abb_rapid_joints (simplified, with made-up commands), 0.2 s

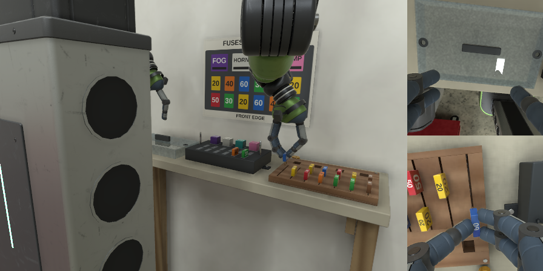R joints -21 0 86 -38 -99 -69, 438 -155 914, 3 0 -100, 2 100 0, 2, tips 0 -9 144, 12 10 146, -12 10 146. L joints 27 -4 103 38 -112 72, 405 312 986, 4 1 -100, -1 -100 -1, 80, tips 0 50 145, 12 -48 147, -12 -48 147. Torso joints 834. Base. Camera -296 -344 1118, 83 52 -22, 54 -84 1
T_ROB_R: MoveAbsJ [-21.1,-0.2,86.0,-37.6,-99.3,-68.7], v10, fine, tool0;
T_ROB_R: g_MoveTo 2.2;
T_ROB_R: Set_thumb [0.0,-9.1,143.8];
T_ROB_R: Set_index [11.5,10.1,146.3];
T_ROB_R: Set_middle [-11.5,10.3,146.1];
T_ROB_L: MoveAbsJ [26.8,-4.4,102.6,38.4,-111.8,72.0], v10, fine, tool0;
T_ROB_L: g_MoveTo 80.3;
T_ROB_L: Set_thumb [0.0,49.5,145.5];
T_ROB_L: Set_index [11.5,-47.9,146.9];
T_ROB_L: Set_middle [-11.5,-47.9,146.9];
Set_torso [834.1];
Set_base [0.0,0.0,0.0];

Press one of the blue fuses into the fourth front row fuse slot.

T_ROB_R: MoveAbsJ [-23.5,-4.9,95.4,-35.0,-101.1,-56.6], v200, fine, tool0;
T_ROB_R: g_MoveTo 0.0;
T_ROB_R: Set_thumb [0.0,19.6,125.0];
T_ROB_R: Set_index [11.5,-15.3,132.5];
T_ROB_R: Set_middle [-11.5,-14.6,132.3];
T_ROB_L: MoveAbsJ [26.8,-4.5,102.7,38.4,-111.8,72.0], v10, fine, tool0;
T_ROB_L: g_MoveTo 80.6;
T_ROB_L: Set_thumb [0.0,49.2,146.1];
T_ROB_L: Set_index [11.5,-48.3,147.0];
T_ROB_L: Set_middle [-11.5,-48.3,147.0];
